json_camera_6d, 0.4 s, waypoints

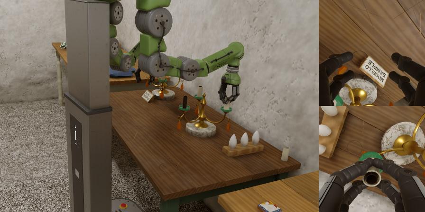R 346 -27 1631, -9 94 31, -79 -26 56, 0, tips 19 -4 147, 18 8 146, -18 5 145, -18 -7 145. L -93 -161 2055, -5 94 34, -93 -17 33, 63, tips 19 40 147, 18 -39 146, -18 -40 147, -18 40 146. Base. Camera 722, 5 -94 -34
{"right": {"position": [0.346, -0.027, 1.631], "rotation": [-0.608, 0.196, -0.770, -0.789, -0.264, 0.555], "gripper": 0.000, "thumb": [0.019, -0.004, 0.147], "index": [0.018, 0.008, 0.146], "middle": [-0.018, 0.005, 0.145], "ring": [-0.018, -0.007, 0.145]}, "left": {"position": [-0.093, -0.161, 2.055], "rotation": [-0.372, 0.298, -0.879, -0.927, -0.174, 0.333], "gripper": 0.063, "thumb": [0.019, 0.040, 0.147], "index": [0.018, -0.039, 0.146], "middle": [-0.018, -0.040, 0.147], "ring": [-0.018, 0.040, 0.146]}, "base": [0.000, 0.000, 0.000]}

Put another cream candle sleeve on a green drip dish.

{"right": {"position": [0.346, -0.028, 1.630], "rotation": [-0.607, 0.195, -0.770, -0.789, -0.263, 0.555], "gripper": 0.029, "thumb": [0.018, -0.028, 0.147], "index": [0.018, 0.028, 0.147], "middle": [-0.018, 0.029, 0.147], "ring": [-0.018, -0.029, 0.146]}, "left": {"position": [-0.093, -0.160, 2.056], "rotation": [-0.371, 0.294, -0.881, -0.927, -0.172, 0.334], "gripper": 0.064, "thumb": [0.019, 0.039, 0.146], "index": [0.018, -0.040, 0.146], "middle": [-0.018, -0.040, 0.147], "ring": [-0.018, 0.039, 0.147]}, "base": [0.000, 0.000, 0.000]}
